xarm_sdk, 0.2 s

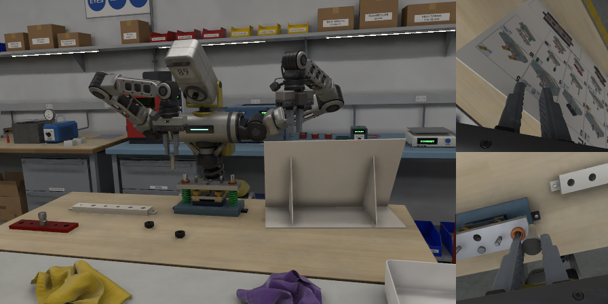R 325 -30 218, 0 -1 -100, 2 -100 1, 22. L 334 395 296, 0 1 -100, -66 75 0, 19. Base. Camera 1564 522 467, -95 -27 -19, -26 96 -4
right.set_servo_cartesian([324.7, -29.6, 217.8, 179.5, 0.2, 1.1])
right.set_gripper_position(170)
left.set_servo_cartesian([333.5, 395.0, 296.0, 179.9, 0.3, -138.9])
left.set_gripper_position(150)
base.move(0.0, 0.0, 0.0)

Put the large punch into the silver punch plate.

right.set_servo_cartesian([315.5, 31.2, 216.8, 180.1, 0.0, 1.0])
right.set_gripper_position(0)
left.set_servo_cartesian([333.5, 395.0, 295.9, 179.9, 0.3, -138.9])
